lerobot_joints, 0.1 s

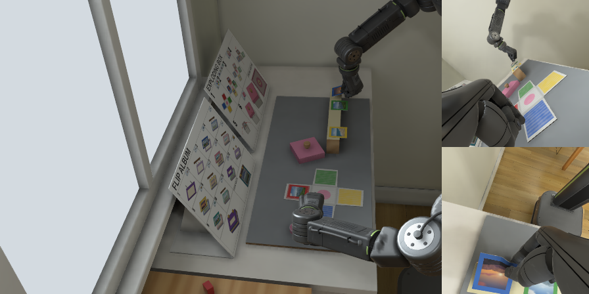R joints 92 64 -122 96 81 -68 -122, 464 -421 849, 49 -37 -79, -78 21 -59, 0, tips 12 33 104, 14 42 105, 6 37 54, -9 35 49, -18 34 44. L joints 47 46 -70 76 132 -55 -94, 491 145 826, 1 -41 -91, -2 91 -41, 0, tips 17 -37 67, 15 -38 104, 5 -37 63, -9 -34 55, -19 -32 50. Torso joints 744. Base. Camera 390 1156 1901, 26 -73 -63, -96 -25 -10
{"right_j1.pos": 91.9, "right_j2.pos": 63.8, "right_j3.pos": -122.4, "right_j4.pos": 95.6, "right_j5.pos": 81.3, "right_j6.pos": -68.2, "right_j7.pos": -121.9, "right_grip.pos": 0, "right_thumb_x.pos": 12.3, "right_thumb_y.pos": 32.6, "right_thumb_z.pos": 104.2, "right_index_x.pos": 14.2, "right_index_y.pos": 41.5, "right_index_z.pos": 105.0, "right_middle_x.pos": 5.6, "right_middle_y.pos": 37.1, "right_middle_z.pos": 54.4, "right_ring_x.pos": -8.5, "right_ring_y.pos": 34.6, "right_ring_z.pos": 48.5, "right_little_x.pos": -18.2, "right_little_y.pos": 34.5, "right_little_z.pos": 43.7, "left_j1.pos": 47.2, "left_j2.pos": 46.4, "left_j3.pos": -70.0, "left_j4.pos": 76.1, "left_j5.pos": 131.7, "left_j6.pos": -55.4, "left_j7.pos": -93.6, "left_grip.pos": 0, "left_thumb_x.pos": 17.4, "left_thumb_y.pos": -37.0, "left_thumb_z.pos": 67.4, "left_index_x.pos": 15.1, "left_index_y.pos": -37.8, "left_index_z.pos": 103.8, "left_middle_x.pos": 5.1, "left_middle_y.pos": -36.8, "left_middle_z.pos": 62.8, "left_ring_x.pos": -8.6, "left_ring_y.pos": -33.6, "left_ring_z.pos": 55.2, "left_little_x.pos": -18.9, "left_little_y.pos": -32.4, "left_little_z.pos": 50.0, "t1.pos": 743.6, "forward.pos": 0.0, "left.pos": 0.0, "turn_left.pos": 0.0}

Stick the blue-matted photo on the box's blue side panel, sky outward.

{"right_j1.pos": 92.4, "right_j2.pos": 61.0, "right_j3.pos": -121.7, "right_j4.pos": 91.3, "right_j5.pos": 86.7, "right_j6.pos": -73.7, "right_j7.pos": -126.0, "right_grip.pos": 0, "right_thumb_x.pos": 13.2, "right_thumb_y.pos": 40.1, "right_thumb_z.pos": 101.6, "right_index_x.pos": 15.1, "right_index_y.pos": 34.2, "right_index_z.pos": 102.2, "right_middle_x.pos": 5.5, "right_middle_y.pos": 37.1, "right_middle_z.pos": 54.3, "right_ring_x.pos": -8.6, "right_ring_y.pos": 34.7, "right_ring_z.pos": 48.5, "right_little_x.pos": -17.7, "right_little_y.pos": 34.1, "right_little_z.pos": 43.8, "left_j1.pos": 47.2, "left_j2.pos": 46.4, "left_j3.pos": -70.0, "left_j4.pos": 76.2, "left_j5.pos": 131.7, "left_j6.pos": -55.5, "left_j7.pos": -93.6, "left_grip.pos": 0, "left_thumb_x.pos": 18.2, "left_thumb_y.pos": -37.7, "left_thumb_z.pos": 68.0, "left_index_x.pos": 14.8, "left_index_y.pos": -39.1, "left_index_z.pos": 103.9, "left_middle_x.pos": 5.1, "left_middle_y.pos": -36.8, "left_middle_z.pos": 62.7, "left_ring_x.pos": -8.6, "left_ring_y.pos": -32.9, "left_ring_z.pos": 55.9, "left_little_x.pos": -18.5, "left_little_y.pos": -32.1, "left_little_z.pos": 50.6, "t1.pos": 743.6, "forward.pos": 0.0, "left.pos": 0.0, "turn_left.pos": 0.0}
